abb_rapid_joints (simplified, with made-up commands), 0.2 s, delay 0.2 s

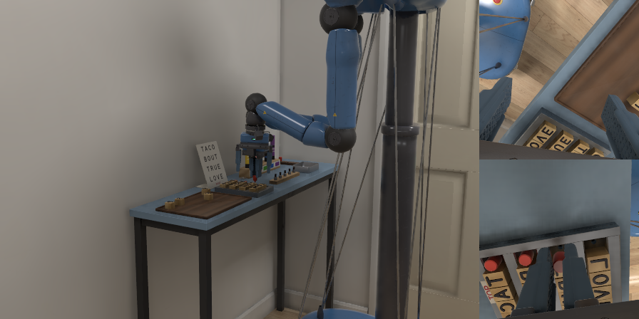R joints -17 -2 102 0 -100 -56, 407 -113 61, -1 0 -100, -96 28 0, 14. L joints -19 -9 121 0 -110 -61, 365 118 130, 5 -1 -100, 98 17 4, 94. Torso joints 765. Base. Camera -67 2035 531, 24 -95 -18, -97 -24 0
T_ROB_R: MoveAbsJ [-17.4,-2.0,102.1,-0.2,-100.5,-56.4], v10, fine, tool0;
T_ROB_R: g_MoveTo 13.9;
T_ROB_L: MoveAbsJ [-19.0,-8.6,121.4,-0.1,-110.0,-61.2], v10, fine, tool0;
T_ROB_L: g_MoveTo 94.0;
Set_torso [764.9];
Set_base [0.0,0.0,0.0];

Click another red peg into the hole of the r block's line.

T_ROB_R: MoveAbsJ [-17.6,-2.0,101.6,-0.1,-99.8,-56.2], v10, fine, tool0;
T_ROB_R: g_MoveTo 0.0;
T_ROB_L: MoveAbsJ [-18.9,-8.6,121.4,-0.1,-110.0,-61.3], v10, fine, tool0;
